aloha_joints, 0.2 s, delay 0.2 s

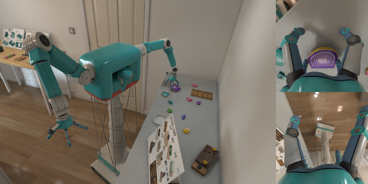R joints 9 147 -51 130 -45 38 18, 202 -527 329, 0 2 -100, -86 50 1, 126, tips 0 -73 123, 96 0 109, 0 72 123, -95 0 110. L joints 25 91 -97 76 -53 26 91, 155 695 27, -6 1 -100, -54 84 4, 120, tips 0 62 123, 61 0 123, 0 -72 119, -72 0 119. Torso joints 649. Base. Camera 883 -805 1058, -51 64 -57, 78 63 2
[0.441, 1.594, -1.689, 1.330, -0.934, 0.457, 1.585, 0.95, 0.000, 0.062, 0.123, 0.061, 0.000, 0.123, 0.000, -0.072, 0.119, -0.072, 0.000, 0.119, 0.150, 2.559, -0.886, 2.269, -0.793, 0.670, 0.317, 1.00, 0.000, -0.073, 0.123, 0.096, 0.000, 0.109, 0.000, 0.072, 0.123, -0.095, 0.000, 0.110, 0.649, 0.000, 0.000, 0.000]

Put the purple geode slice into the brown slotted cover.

[0.433, 1.768, -1.642, 1.488, -0.876, 0.455, 1.518, 0.83, 0.000, 0.061, 0.123, 0.062, 0.000, 0.123, 0.000, -0.033, 0.123, -0.033, 0.000, 0.123, 0.148, 2.559, -0.884, 2.269, -0.794, 0.670, 0.318, 1.00, 0.000, -0.073, 0.123, 0.097, 0.000, 0.109, 0.000, 0.073, 0.123, -0.097, 0.000, 0.108, 0.649, 0.000, 0.000, 0.000]
